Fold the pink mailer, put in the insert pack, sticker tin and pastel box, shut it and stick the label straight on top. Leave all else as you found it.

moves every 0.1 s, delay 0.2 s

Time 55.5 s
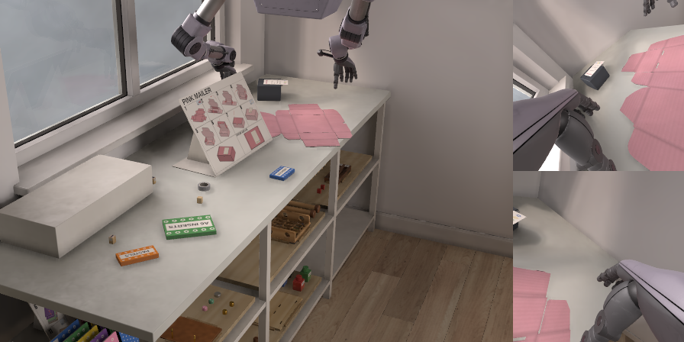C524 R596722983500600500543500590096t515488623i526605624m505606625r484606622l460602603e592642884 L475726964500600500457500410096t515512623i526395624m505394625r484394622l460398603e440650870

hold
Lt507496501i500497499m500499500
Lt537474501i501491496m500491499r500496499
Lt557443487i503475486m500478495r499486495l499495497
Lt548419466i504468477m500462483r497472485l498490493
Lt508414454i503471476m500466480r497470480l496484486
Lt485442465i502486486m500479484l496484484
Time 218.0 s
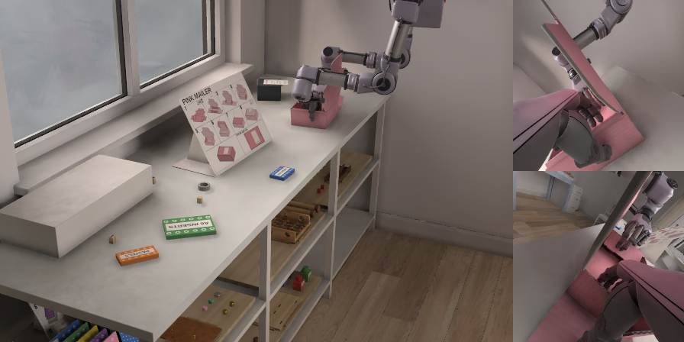C524 R582754988501600497467497406091t516493624i525599626m505598625r485599622l461597606e659693985 L565744939511595530469532411039t515478625i523425625m505425624r489459561l473462555e626692890

Rt497506501 L501499504t500504500r500500503
Rm500502502 Lt500502500i500499501m500499501r500500502
Rt497505501 Li500499500
Lt499498499
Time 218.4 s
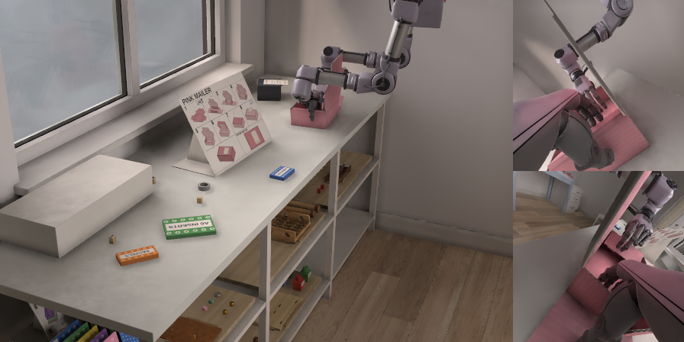C524 R582754989501600497466497406090t516494624i525599626m505600626r485599622l461597606e659693985 L565743941511594532469534411049t516486625i523422626m505422625r489460566l473463559e626692891

Rt497505501 Li500500499
Rm500501501 Lt499497500
Li500501500m500501500
Lt500492500i500504500m500503499r500500499l500500499
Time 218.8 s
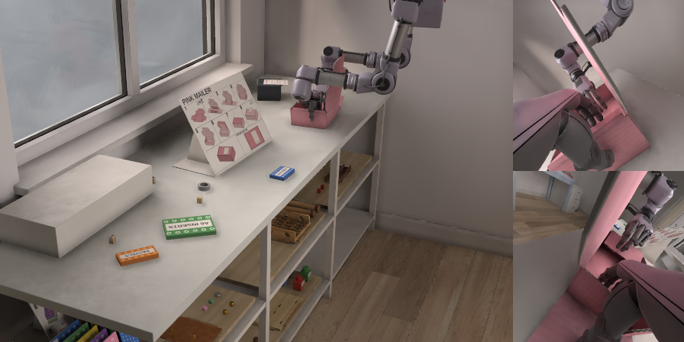C524 R582754989501600497466497406090t516495624i525599626m505600626r485599622l461597606e659693985 L565743941511594532469534411050t515487624i523422625m505422625r489460566l473463559e626692891

L500502499m500504499r500500498l500499498
L500505498498500500500t500492499
Rm500500501 L500507498497500501500i500503500r500500498
Rt496506501 L500508498496500501500t500493500i500504500m500503500
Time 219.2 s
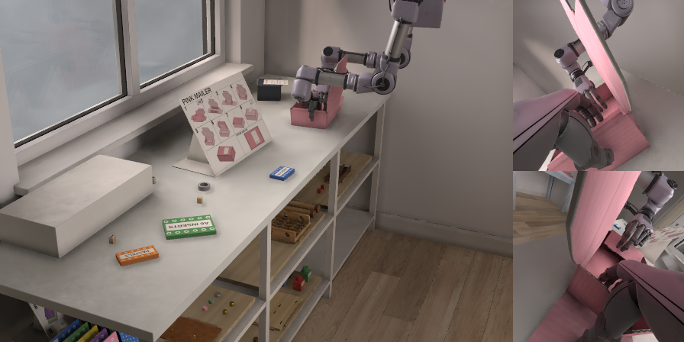C524 R582754989501600497466498406090t515494624i525599626m505600625r485599622l461597606e659693985 L565744940511594531469533411044t515483624i523424625m505424625r489460564l473462558e626692891

L501508498495500502500t500494500m500504500
L501508498495500502500t501494500i500504500
Rm500500502 L501509498495500501500t500494499i500504499m500504500
L501511497495500501500t500493499
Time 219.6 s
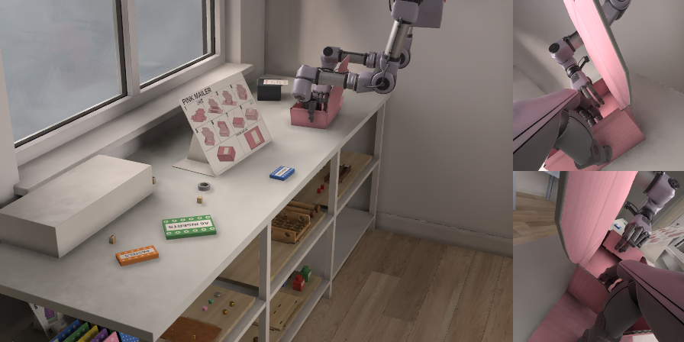C524 R582754989502600497466498406090t515494624i525599626m505600625r485599622l461597606e659693984 L564746939508596526468527409037t515480624i523428625m505428625r489459561l473462557e626692893

L501512496495500501500t500493499i500503500m500503500
Rm500499502 L500513495495500500500
L500513494i500502500
Rt496505500m500498502 L500512494497500498500t500492499i500504500m500503500l500500499
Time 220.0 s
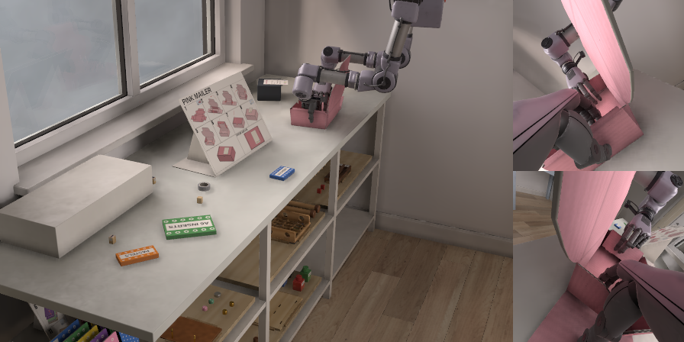C524 R582754989502600498466498406090t515495625i525599626m505600625r485599622l461597606e659693984 L564747939505598520466520408033t515478624i523430625m505430625r488458559l473462557e628691896

L500511493t500491498i500504499m500504499r500502504
Rm500497502 L500511493t500490498i500505499m500505499
Rt496504500 L499511492t500488498i500506499m500505499
L499510491499499496500t501488498l500500499
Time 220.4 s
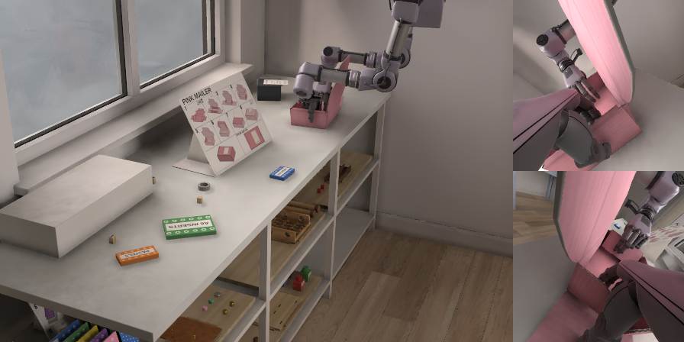C524 R582754989502600497466498406090t515495624i525599626m505601625r485599622l461597606e659693984 L564747939503598517466517408029t515476624i522432625m505432625r488457558l473462556e628691897

Rt496504501m500496503 Lt501486497i499506498m500506498r500502503
Rm500495502 Lt501485496i499508498m500507498
L499509491t501484496m500507498
Rm500495502 L499506491501499496500t501483496i499507499m500507498r500503502
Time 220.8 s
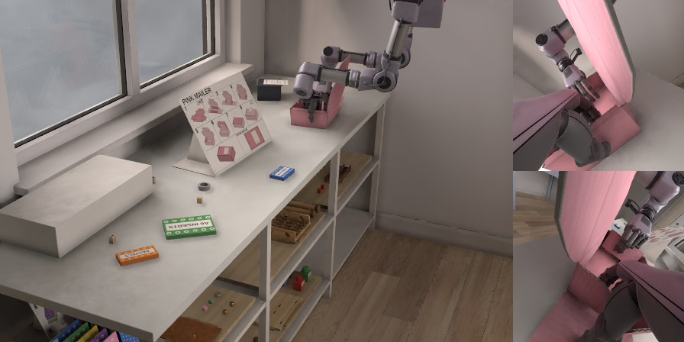C524 R582754989502600497466498406089t515496625i525599626m505601625r485599622l461597606e659693984 L564747939503599517465517408026t516475624i522434625m505434624r488456559l473462556e628691897

Rt496503500 L499504491502499495500t501482495i499508498m500507497l500500499
Rm500494502 L499501491503499495500t501480495i499509498m500509497
L499500492t502479494i499510497r500503501
Rm500494502 Lt502480494i499512497m500511497
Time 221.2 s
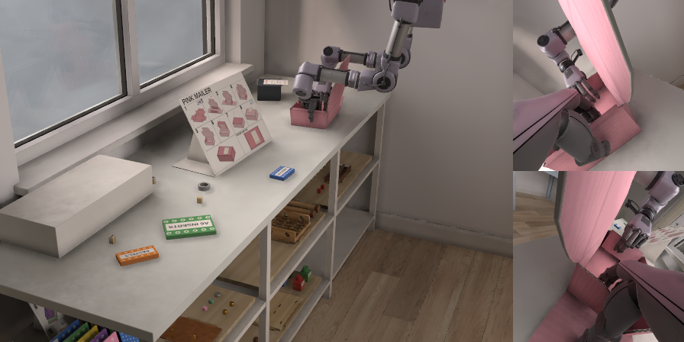C524 R582754989502600497466498406090t515495624i525599626m505600625r485599622l461597606e659693984 L563746938505598519466519408022t515472624i522434625m505435625r488457560l473462555e627692895

Lt502480493i499514496m500513495l500499499
Lt502479493i499514496m500514495r500501500
Rm500494502 Lt503477492i499514496m500514494
L500504495
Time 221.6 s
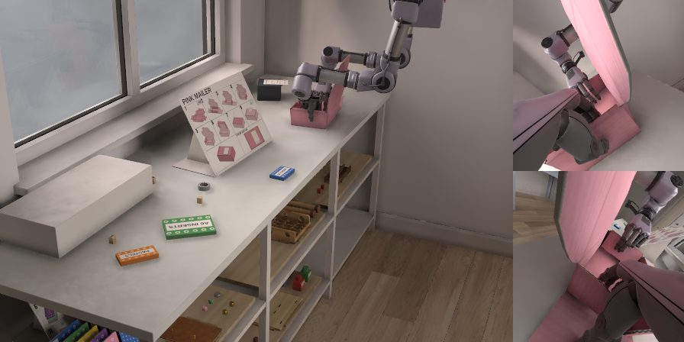C524 R582754989502600497466498406090t515494624i525599626m505600625r485599622l461597606e659693984 L563746938506598520466521408020t515470624i522435625m505435625r488458560l473461554e627692894

L500507495t503475491i499515495m500514494r500501499
L501509496t504474490m500515493
L501512496
Rm500494502 L501513496t503472489i499515495l500500499
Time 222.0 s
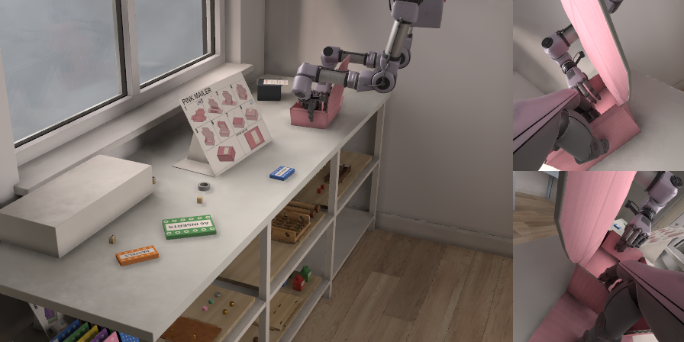C524 R582754989502600497466498406090t515494624i525599626m505600625r485599622l461597606e659693984 L563746938506598520466520408019t515470624i522436625m505436625r488457558l473461554e627691895

Rt496505501m500494502 L501514496t503471488i499516495
L501514495t503470487i499516494m500515493r500502500
L501514495499499498500
Rm500494502 L501514494r500501500l500499499
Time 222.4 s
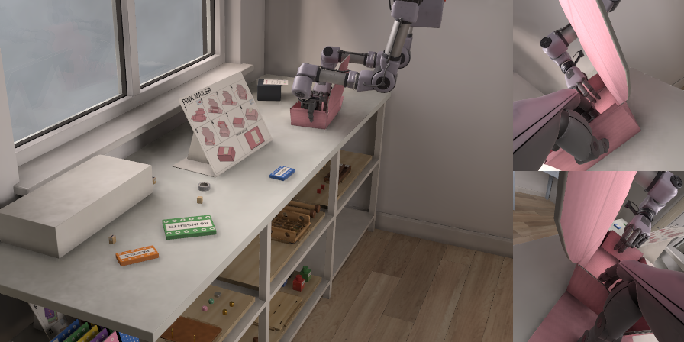C524 R582754988501600497466498406090t515494624i525599626m505599625r485599622l461597606e659693984 L563747938505598520465520408018t515469623i522436625m505437625r488456558l473461553e627691895

Rt496506501 L501515494499498497500t503476491i499513496m500512495r500501499
L501515494499498497500t504467485i499518493m500517492l500499499
L501514494t504466484
L501514494499499497500t504465484i498519493m500518492
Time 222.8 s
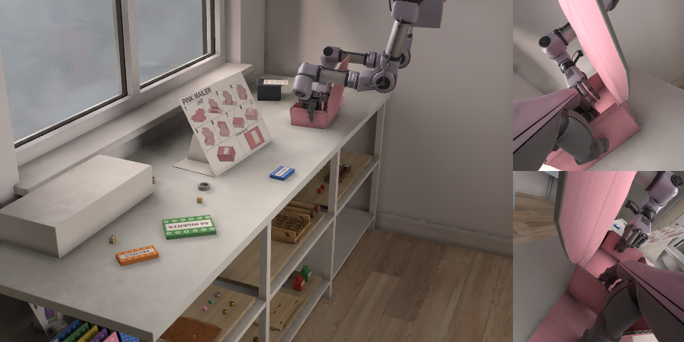C524 R582754989502600497466498406090t515494625i525599626m505599625r485599622l461597606e659693984 L563747938504598518466519408018t515469623i522436625m505437624r488455557l472460552e627691895

Rm500493502 L501513495499499497500t504464483
Rt496506500 Lt505463482m500518491
L501512496499498497500i498520492m500519491l500500499
Lt505462481
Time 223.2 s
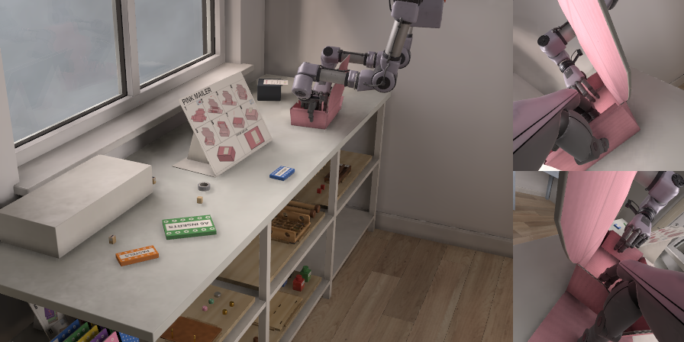C524 R582754988502600497466498406090t515494624i525599626m505599625r485599622l461597606e659693984 L563747938504598517465518408017t515469623i522437625m505437624r488455557l472460552e627691896

L501511496
L501510495
L501507495501499497500
Rt496507501 L501505495502499497500
L501502495502499497500
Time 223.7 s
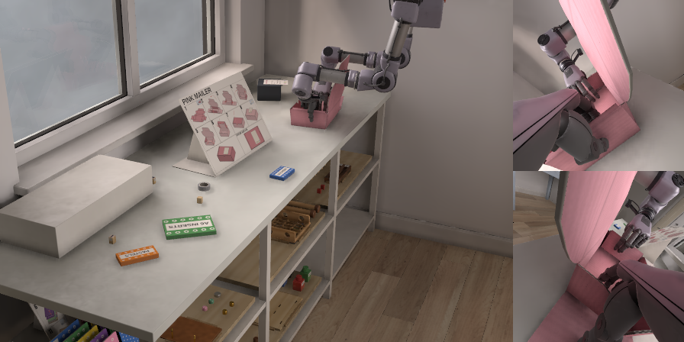C524 R582754989501600497466498406090t515494624i525599626m505599625r485599622l461597606e659693984 L563747938505598517466518408017t515468623i522437625m505437625r488456557l472460551e627691896

Rt496508501 L501501495502499498500
hold
Rt497508502
hold
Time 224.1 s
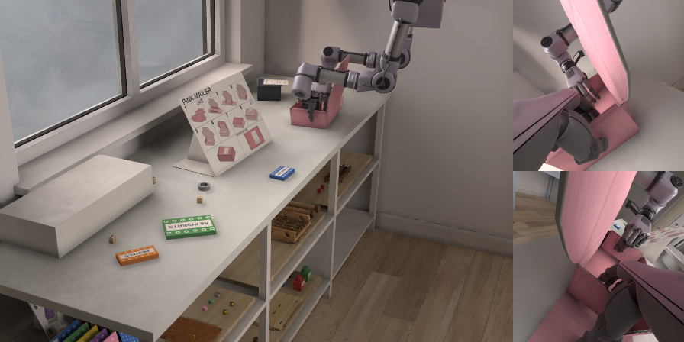C524 R582754989501600497466498406090t515494624i525599626m505600625r485599622l461597606e659693984 L563746937506598519466520408017t514468623i522437625m505437625r488456557l472460551e627692894

Rm500492502
L501503496
L501505496
Rt498505501m500495502 L501508497
Rt499506501i500497500m500497500 L501511497
Rt500510502i500495501 L501513497
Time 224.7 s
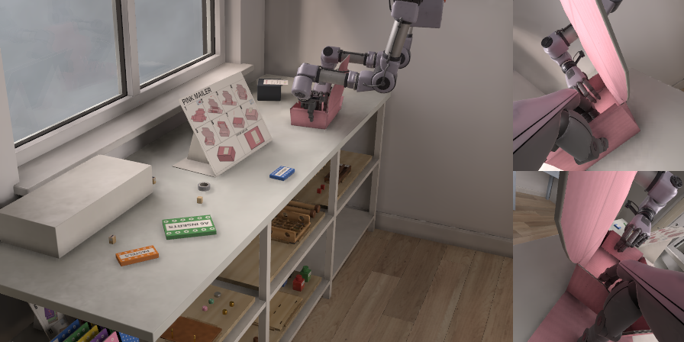C524 R582754989502600497466498406090t515495625i525599626m505599625r485599622l461597606e659693984 L563746937506598520466520408017t515468623i522437625m505437625r488456557l472460551e627691894

Rt500513502i500494501m500496501
Rt500511502i500497501 L501513496499499497500t505465483i498519493m500518491r500501499
Rt500510501i500498500m500496501 L501514496499499497500t504467485i499518494m500517492
Rt500509501 L501514495t502481493i499510497m500510496r500501500
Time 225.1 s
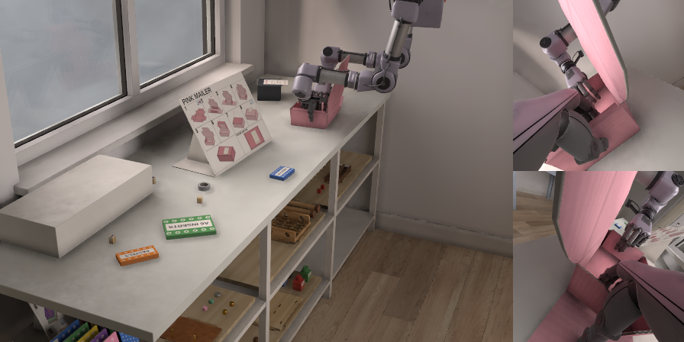C524 R582754989502600498466499406088t515495625i525595626m505600624r485599622l461597606e659693984 L563747937504598520466520408016t515468623i522437625m505437625r488456556l472460551e627691895

L501514495499499497500t500498500i500501500m500501500r500500501
Rt500508501i500499500 Lt501491499i500504499m500504499r501504509l501503508
Rt500506501i500500501m500497502 L501514495498499497500t502478493i499511497m500511496r500504507l501502506
Rt500505501i500501500 Lt504464485i499518494m500518492r500502505l500500502
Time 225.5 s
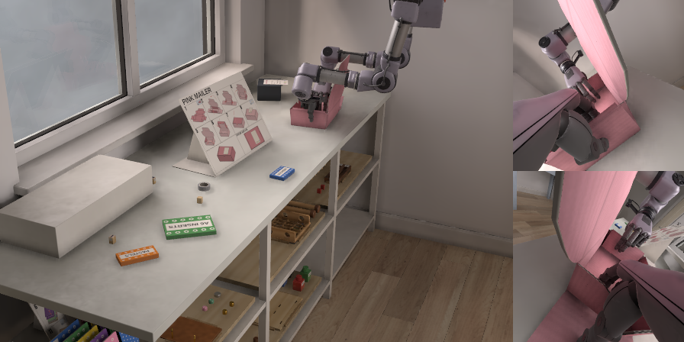C524 R582754989502600498467499406088t516495625i525595626m505600624r485599622l461597606e658693984 L563747938504598519466519408019t515470624i522435625m505435625r488456556l472460551e627691895

Rt499504501 L502513497t505460479i498522491m500521489r500500502l500500498
Rt499503500i500502499m500498501 L502513497498499496500m500520490r500500501l500500498
Rt499503500 L502512498r500501500l500499498
Lr500501500l500499498
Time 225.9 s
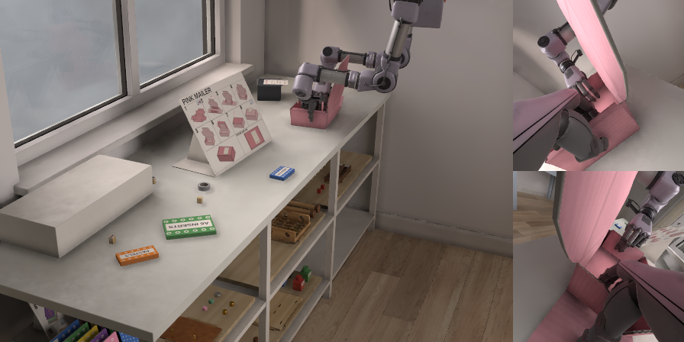C524 R582754989502600498467499406089t516494625i525596626m505600624r485599622l461597606e659693984 L563747937503598518466518408015t515467624i522437625m505437625r488456557l473462555e628691896

Rt499503501i500501500 L502511497t506460479r500501499l500499498
L502510497
Rt499502501 L502507497501499496500
L501505496502499496500l500499499
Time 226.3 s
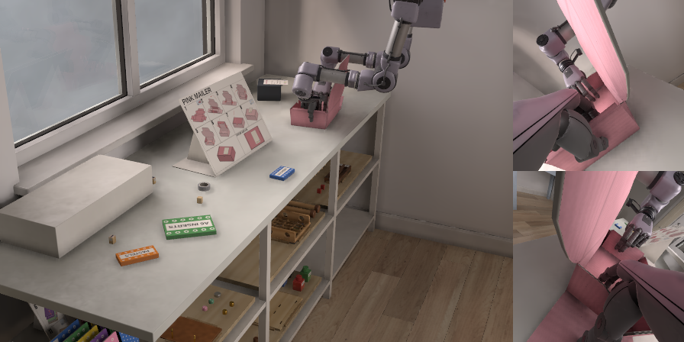C524 R582754988502600498467499406090t516494624i525598626m505599624r485599622l461597606e659693984 L563747937503599517466517408014t515467624i522438625m505438625r488456556l472461552e628691896

L501502496503499496500
L501501496
hold
L501501497
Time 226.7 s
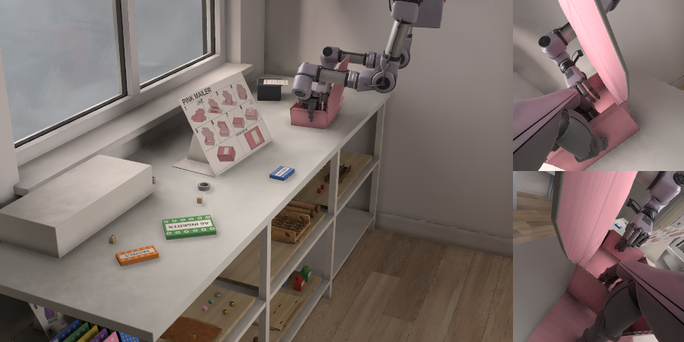C524 R582754988502600498467499406090t516494625i525598626m505600624r485599622l461597606e659693984 L563746937505598519466519408014t514467624i522438625m505438625r488456556l472460551e627692895

L501501497501499498500
hold
L501503497
L501505498
L502508498
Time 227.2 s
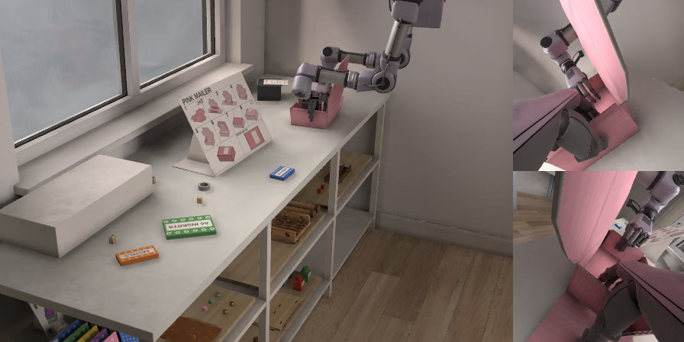C524 R582754988502600498467499406090t515494625i525598626m505599624r485599622l461597606e659693984 L563746937506598519466520408014t514467624i522438625m505438625r488456556l472460551e627692894

L502511498
L502513498
hold
L502514497t505466483i499516494m500516492
L502514497499499497500t504472488i499512496m500512494l500500499
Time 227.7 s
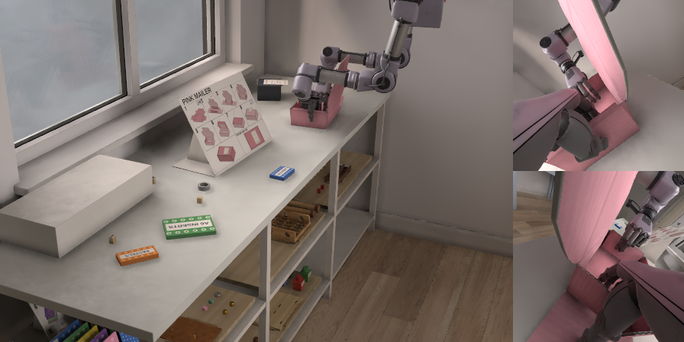C524 R582754988502600498467499406090t515494625i525598626m505599624r485599622l461597606e659693984 L563747937504598519466520408014t515467624i522438624m505438625r488456556l472460551e627691895

L502514496t502484495i499507498m500507497
Lt500498500i500501500m500501500r500500501l500500501
Lt500494499i500500501r501504510l501503509
L502514496499499497500t501486497i500504499m500506498r500503508l501502507
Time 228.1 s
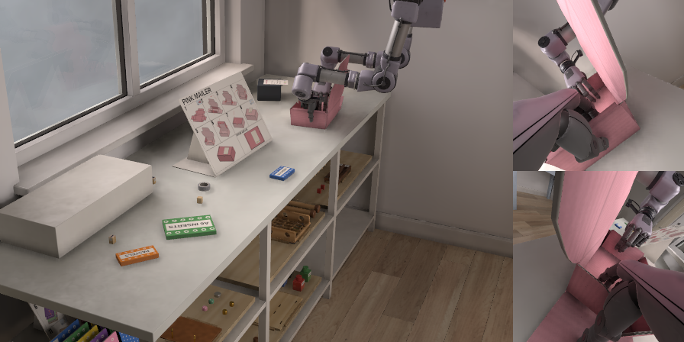C524 R582754988502600498467499406090t515494625i525598626m505599624r485599622l461597606e659693984 L563747937504598519465519408017t515468624i522437625m505437625r488456556l472460551e627691895

L502514496498499497500t503475491i499511496m500512495r500502506l500501502
L502514498t505463482i499518493m500519491r500501503
L503513498t506459478i498520492m500521490r500500501l500500498
L503512498498499495500m500519490l500500498
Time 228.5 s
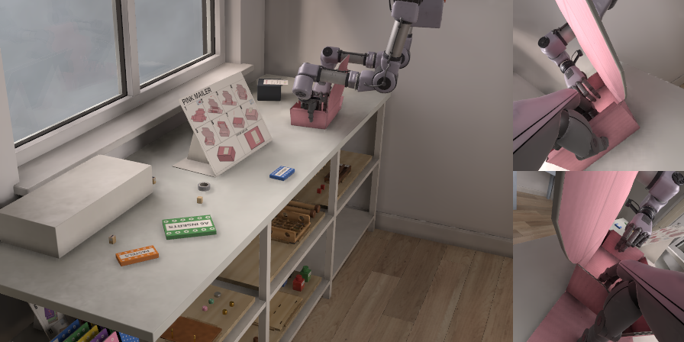C524 R581754988502600498467499406090t515493625i525598626m505599624r485599622l461597606e659693984 L563747937502598519466518408013t515466624i522438625m505438625r488457557l473462556e628692895

L503512499498499495500r500501500l500500498
L503511499l500499498
L502510498r500501500l500499498
L502507498501499495500
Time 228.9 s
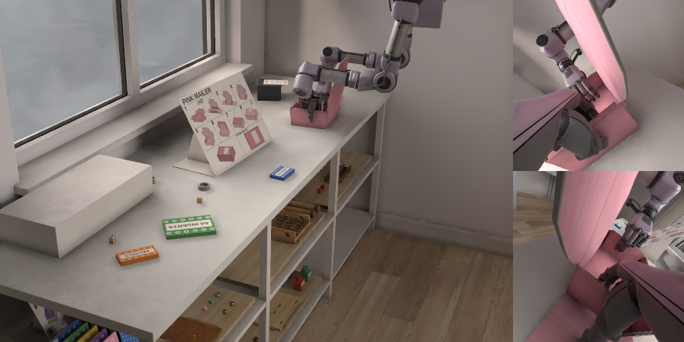C524 R581754988502600498467499406090t515493624i525598626m505599624r485599622l461597606e659693984 L563747937502599516465516408011t515466624i522440624m505440625r488456556l473462554e628691896

L502505497502499495500
L502502497503499495500l500499499
L502501497
hold
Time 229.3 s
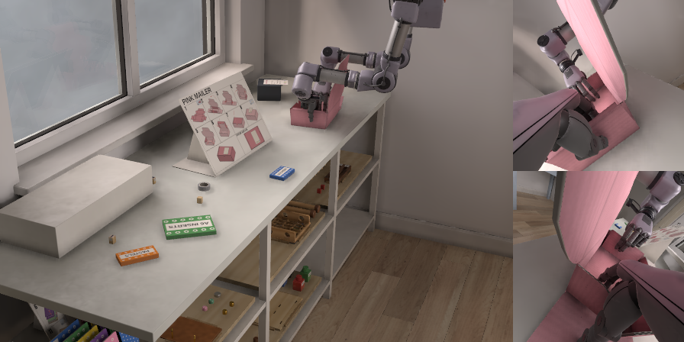C524 R582754988502600498467499406090t515494625i525598626m505599624r485599622l461597606e659693984 L563746937504598518466518408011t514466624i522440624m505440625r488456557l472461552e627692895

hold
L502504498
L502507499
L502510499
L502512499t507461479i499515494m500516491r500501499l500500499
L502513499t505463481i499514494m500515492
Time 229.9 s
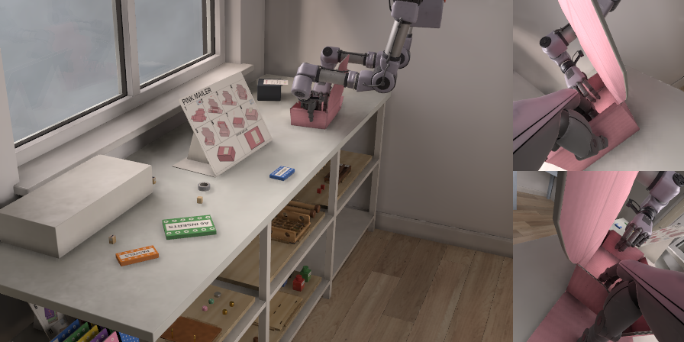C524 R582754988502600498467499406090t515494625i525598626m505599624r485599622l461597606e659693984 L563746937505598519466519408011t514466624i522440624m505440625r488456557l472460551e627691895

L502513498t504472488i499510496m500511494
L502514497t501490497i500503499m500504498r500501500
Lt500501500i500499500m500499500r500500501l500500501
L502514496499498496500
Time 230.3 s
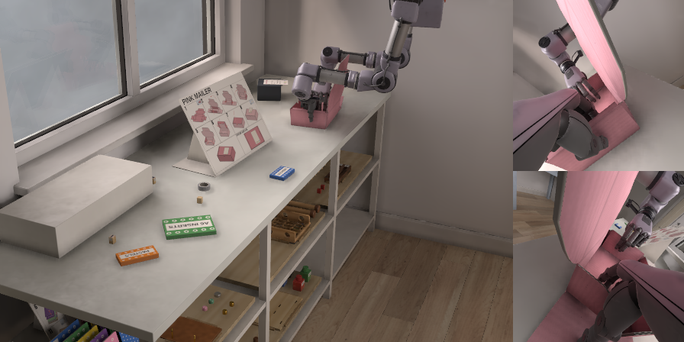C524 R581754988502600498467499406090t515493625i525598626m505599624r485599622l461597606e659693984 L563747937504598519465519408012t515467624i522440624m505440624r488456556l472460551e627691895

L502515496t500499500m500501500r500500501
L502514496498499496500t501493499i500500501r501504510l501502508
Lt502484496i500504499m500506498r501504508l501502506
L502513497498500496500t503471489i499511497m500512495r500502506l500501503
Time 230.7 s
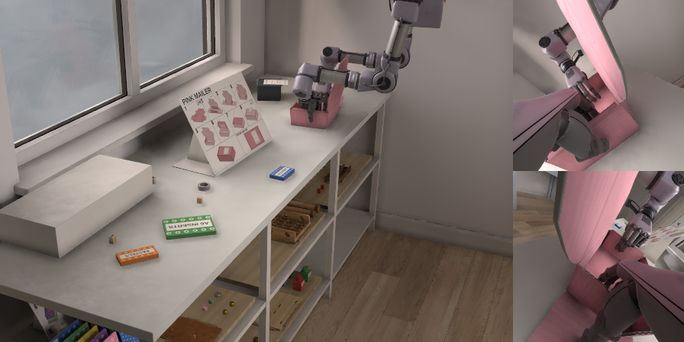C524 R582754988502600498467499406090t515494625i525598626m505599624r485599622l461597606e658693984 L563747937503598519466519408017t515470625i522438624m505438625r488456556l472460552e628692895

L503513498t505460479i499518492m500518490r500501502l500500498
L503512499498499495500t506460478i499516493m500517491r500501500
L503511500498499495500t506459478i499514494m500515492r500501500l500500498
Lr500501499l500500498
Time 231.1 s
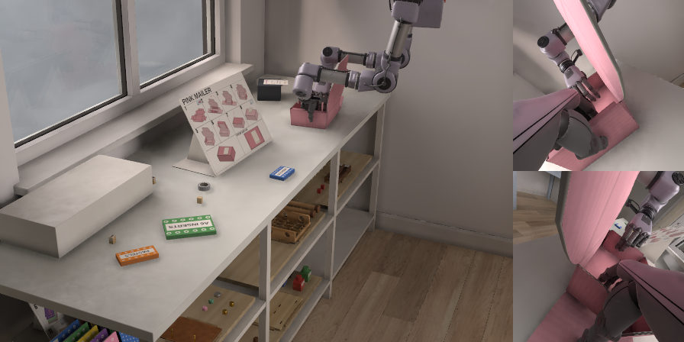C524 R581754988502600498467499406090t515493624i525598626m505599624r485599622l461597606e659693984 L563747937502598518465518408005t514464624i521445623m505445623r488456558l473462556e628692895

L503510499t506459477l500499498
L503508499l500499498
L503505498502499495500r500501499l500499498
L502503498503499495500l500499498
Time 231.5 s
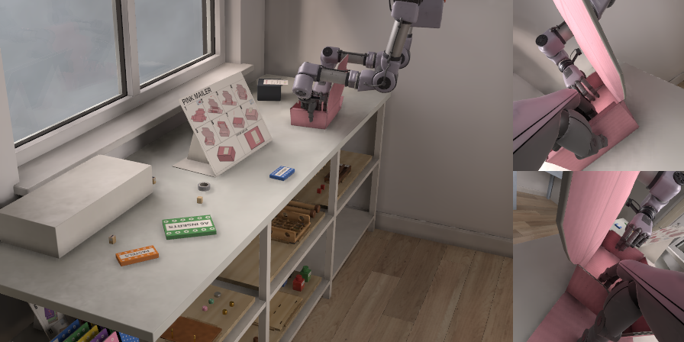C524 R581754988502600498467499406090t515493624i525598626m505599624r485599622l461597606e659693984 L563747937502599517465516408004t514464624i521446623m505446623r488455558l473461553e628691896

L502501498503499495500
L502500498
hold
L502501499
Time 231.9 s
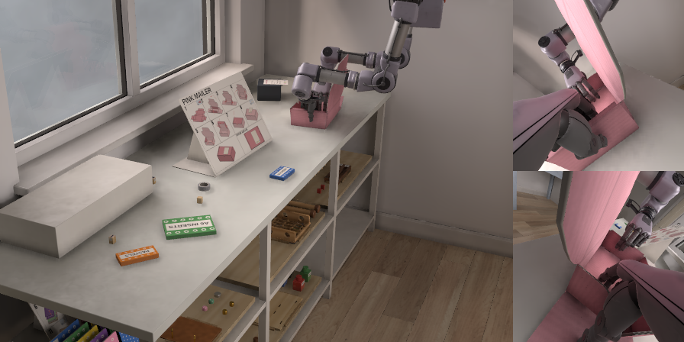C524 R581754988502600498467499406090t515493625i525598626m505599624r485599622l461597606e659693984 L563747937505598519466519408004t513464624i521445623m505446623r488455558l472460551e627692894

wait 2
L502503499
L502506498
L501509498
L501511497t507463480i499511494m500512492l500499500
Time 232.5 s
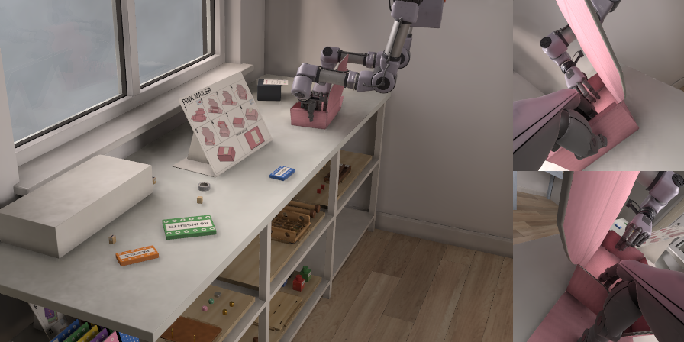C524 R582754988502600498467499406090t515493624i525598626m505599624r485599622l461597606e659693984 L563747937505598519466520408004t513464624i521445623m505446623r488455558l472460551e627692894

L502512497t505469486i499507497m500508495
L502513497499498497500t503478491i500505498m500506497r500501499
L502514497498498496500t501492498i500502500m500502499r500501500
Lt499500500i500499500m500499500r500500501l500501500
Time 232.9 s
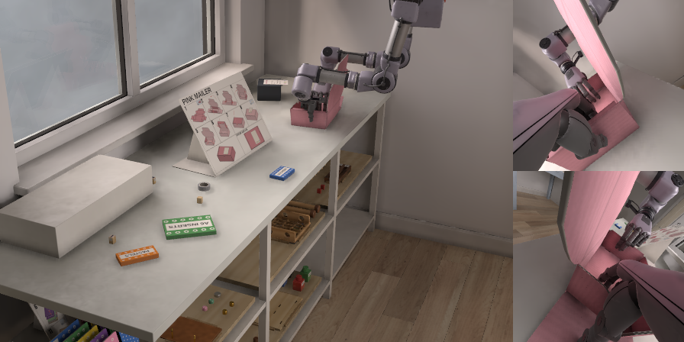C524 R582754988502600498467499406090t515493625i525598626m505599624r485599622l461597606e659693984 L563747937503598520465520408004t514464624i521445623m505445623r488455558l472459551e627692894

L502515496t499501500r500500501
hold
Lt500500499i500500499m500500499r500500501
Lt500501499i500499499m500499499
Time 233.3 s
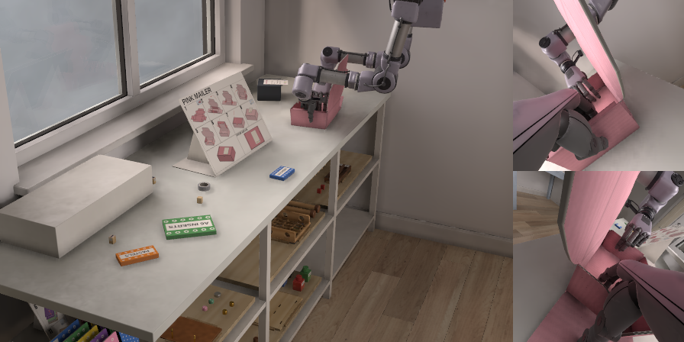C524 R582754988502600498467499406090t515494625i525598626m505599624r485599622l461597606e659693984 L563747937503598520466520408010t514467625i521443624m505443624r488455558l472460551e628692894

Li500499500
Lm500499500
Lt502496499i500496501m500499501r501505508l501502508
Lt502488498i500500501m500502500r501504506l500502506
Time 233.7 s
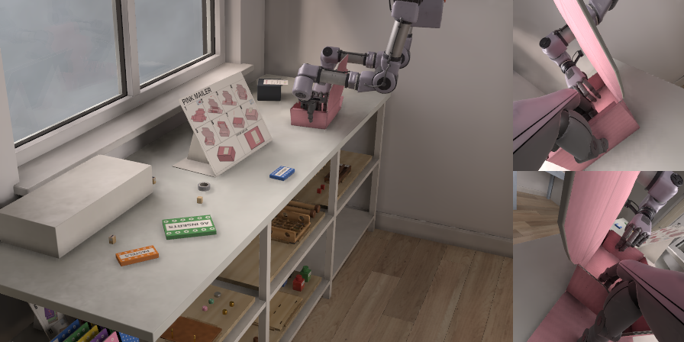C524 R582754988502600498467499406090t515494625i525598626m505599624r485599622l461597606e659693984 L563747937503598520466520408013t514468624i522441624m505441623r488455557l472460551e628692894

Lt503481494i500504499m500507498r500503504l500500502
Lt503479492i499508497m500509496r500501500l500500498
L502515497t502485495i500504499m500506498r500500499l500500498
Lt501489496i500500501m500502499l500500498
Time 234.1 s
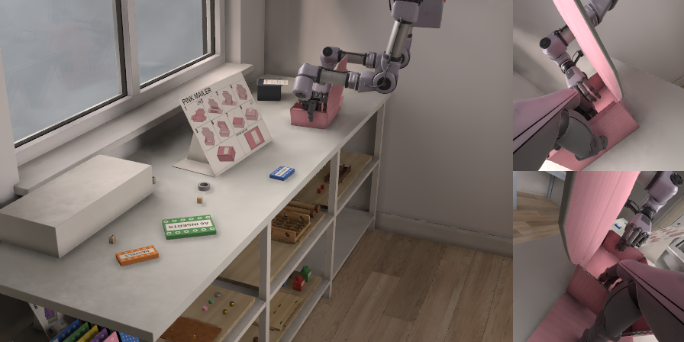C524 R581754988502600498467499406090t515493625i525598626m505599624r485599622l461597606e659693984 L563747936502598520466520408006t515464623i521443623m505443623r488456559l473462555e628692894

L502514497498499495500t502484495i500502500m500504499l500499498
L502512497t503479492i500505498m500506497l500499498
L502510497t504471487i499509496m500510495l500499498
L502507498500499495500t505464481i499513494m500514492
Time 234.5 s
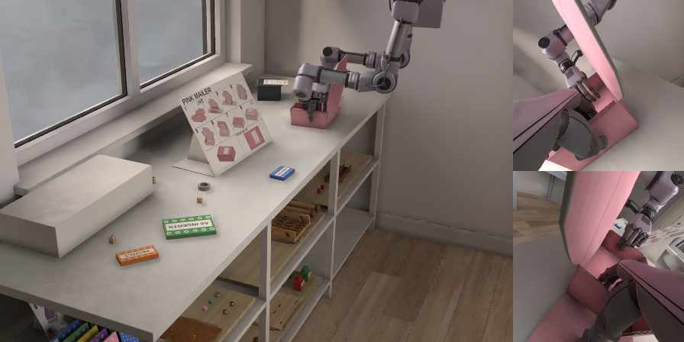C524 R581754988502600498467499406090t515493625i525598626m505599624r485599622l461597606e659693984 L563747936502598519465519408005t515464623i521444623m505444624r488455558l473461553e628692894

L502505498t506463480m500514492r500501499l500499499
L502503499500499495500t506461479i499514494m500516492l500499499
hold
L502505499m500516491
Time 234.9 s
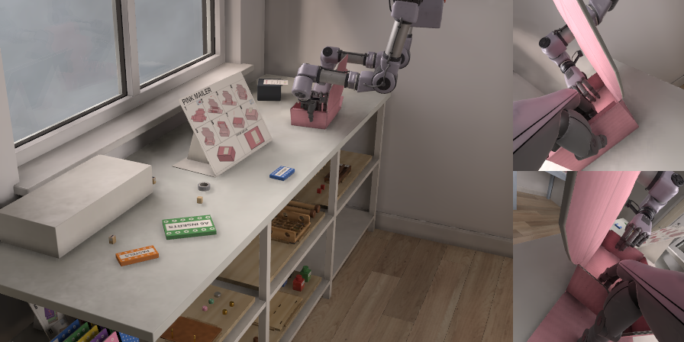C524 R582754988502600498467499406090t515493625i525598626m505599624r485599622l461597606e659693984 L563747936504598519466519408004t514463623i521444623m505445623r488455558l472460551e627692894

L502507498501499497500
L502510498
L502511497
hold
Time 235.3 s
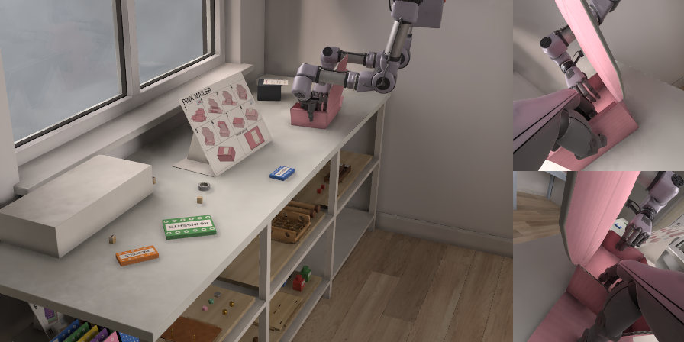C524 R581754988502600498467499406090t515493624i525598626m505599624r485599622l461597606e659693984 L563747936505598520466520408004t514463624i521445623m505445624r488455558l472460551e627692894

hold
hold
L502512498t506464481i499513495m500514492
L502514498t505469485i499510496m500512494
Lt504473488i499508497m500510495
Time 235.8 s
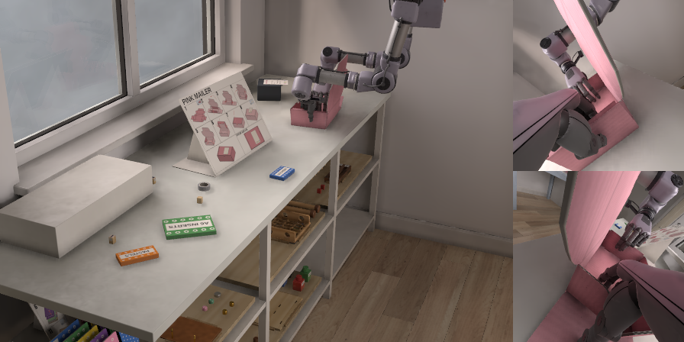C524 R581754988502600498467499406090t515493624i525598626m505599624r485599622l461597606e659693984 L563747936504598520465520408004t514463624i521444624m505445624r488455558l472460551e627692893

Lt504476489i500506497m500508495
Lt503478491i500505498m500508496
Lt503479492m500507497
Lt503480492i500504498
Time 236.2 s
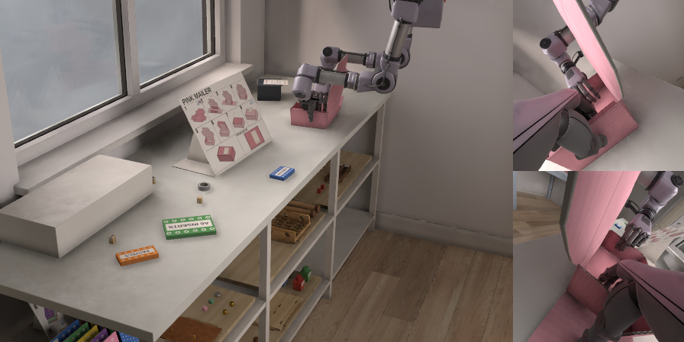C524 R581754988502600498467499406090t515493624i525598626m505599624r485599622l461597606e659693984 L563747936504598520465520408004t514464623i521444624m505445624r488455558l472460551e627692893

Lt503481493m500506497
Lt502483494i500503499m500505497
Lt502486496i500501500m500504498
L503514498t502488496m500503499
Lt502489497i500499500m500502499
Lt501490497
Lt501491497m500501499
